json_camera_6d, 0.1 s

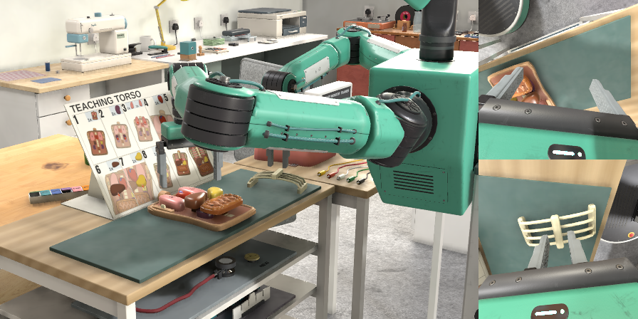R 103 7 1893, 0 96 30, 93 11 -35, 30. L -103 38 1506, 0 96 28, -92 12 -38, 110. Camera 1411, 0 -96 -29
{"right": {"position": [0.103, 0.007, 1.893], "rotation": [0.367, -0.276, 0.888, 0.930, 0.106, -0.352], "gripper": 0.030}, "left": {"position": [-0.103, 0.038, 1.506], "rotation": [0.397, 0.260, -0.880, -0.918, 0.116, -0.380], "gripper": 0.110}}

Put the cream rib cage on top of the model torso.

{"right": {"position": [0.102, 0.016, 1.895], "rotation": [0.367, -0.275, 0.889, 0.930, 0.106, -0.351], "gripper": 0.030}, "left": {"position": [-0.103, 0.038, 1.507], "rotation": [0.397, 0.260, -0.880, -0.918, 0.116, -0.380], "gripper": 0.110}}
